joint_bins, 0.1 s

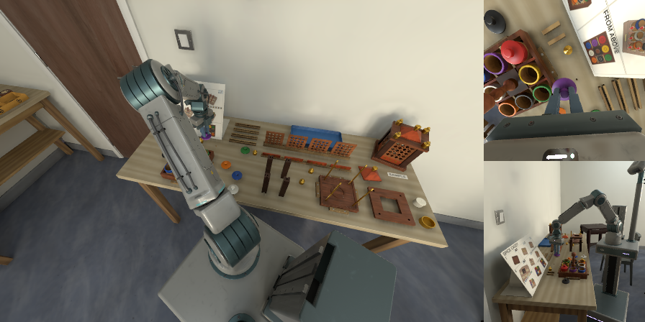R joints 15 45 -35 92 30 53 -60, 501 -345 125, -1 0 -100, 0 -100 0, 16. Torso joints 559. Base. Head -55 52. Camera -33 89 743, 36 -50 -79, -82 -58 0

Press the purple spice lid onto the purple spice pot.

120 128 128 125 127 131 137 1 128 128 128 128 128 128
